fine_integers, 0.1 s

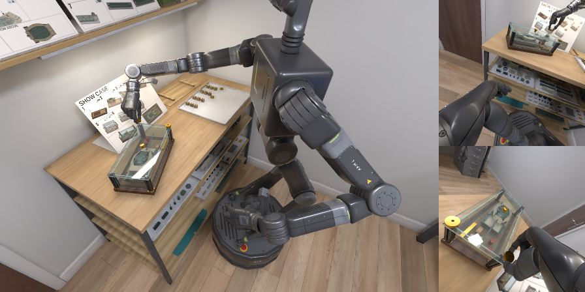R 596 -209 142, 3 4 -100, 19 98 4, 11, tips 15 27 124, 15 63 125, 7 45 63, -10 43 55, -22 42 50. L 153 258 54, -21 -72 -66, -97 9 21, 96, tips 15 12 123, 21 -106 124, 4 -106 125, -13 -107 122, -28 -104 102. Base. Camera 286 685 804, -8 -71 -70, -99 10 1
59609,-20935,14246,2994,31043,594,1132,1516,2749,12389,1525,6268,12506,661,4494,6292,-1015,4310,5543,-2202,4198,5042,15340,25802,5446,16580,-16546,5136,9600,1505,1198,12309,2110,-10566,12424,400,-10619,12530,-1254,-10691,12154,-2813,-10437,10222,0,0,0

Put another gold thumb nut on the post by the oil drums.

59513,-20882,13986,2990,31044,592,0,1620,4477,11902,1768,4800,11998,659,4500,6290,-1042,4251,5568,-2161,4198,5033,15342,25794,5450,16579,-16548,5141,9600,1502,1195,12310,2112,-10563,12424,400,-10617,12531,-1257,-10692,12153,-2815,-10435,10223,-1,4,2
